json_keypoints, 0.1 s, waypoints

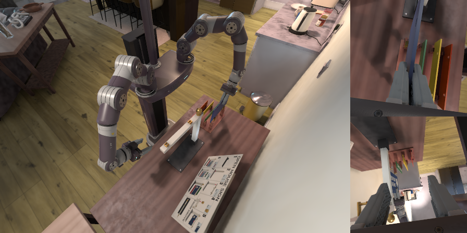R 256 -413 299, 1 82 -57, -100 0 -1, 60. L 408 158 248, 0 -49 -87, -100 0 1, 9. Base. Camera 630 -577 1071, -39 43 -81, 76 65 -2
{"right": {"points": [255.4, -511.1, 367.5, 295.9, -412.7, 299.2, 216.2, -412.5, 298.6]}, "left": {"points": [408.3, 217.1, 352.9, 393.7, 158.1, 248.5, 422.2, 158.2, 248.3]}, "base": [0.0, 0.0, 0.000]}

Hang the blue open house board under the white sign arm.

{"right": {"points": [254.3, -511.3, 368.4, 295.0, -413.5, 299.4, 215.3, -413.3, 298.7]}, "left": {"points": [369.0, 220.2, 409.5, 360.3, 160.5, 305.3, 380.3, 160.7, 305.4]}, "base": [0.0, 0.2, 0.000]}
